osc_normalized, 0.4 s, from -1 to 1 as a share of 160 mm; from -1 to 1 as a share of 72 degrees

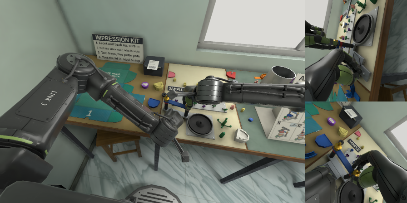R 480 -75 95, 1 -4 -100, 99 17 0, 17, tips 16 33 124, 24 66 125, 5 63 125, -10 40 62, -21 40 56. L 405 -3 27, 28 32 -90, -77 64 -2, 0, tips 11 -40 122, 22 -44 121, 7 -52 124, -10 -41 61, -22 -40 55. Base. Camera 97 11 561, 63 11 -77, 17 -98 0

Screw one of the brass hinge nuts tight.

[0.000, 0.000, 0.000, -0.002, -0.001, -0.167, 0.99, 0.000, 0.000, 0.000, 0.000, 0.000, 0.000, 0.000, 0.000, 0.000, 0.001, 0.002, -0.019, -0.003, 0.002, -0.014, 0.000, 0.000, 0.000, 0.000, 0.000, 0.000, 1.00, 0.000, 0.000, 0.000, 0.000, 0.000, 0.000, 0.000, 0.000, 0.000, 0.000, 0.000, 0.000, 0.000, 0.000, 0.000, 0.000, 0.000, 0.000]
